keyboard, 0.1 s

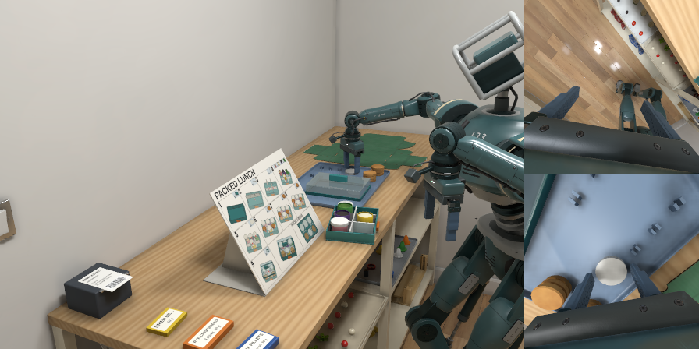R 351 723 2080, 2 100 1, -42 -1 91, 65. L 394 531 1107, 0 100 0, -10 0 99, 110. Base. Camera 751, -1 34 94, 100 3 0

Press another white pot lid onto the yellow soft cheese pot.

R> f3 w1
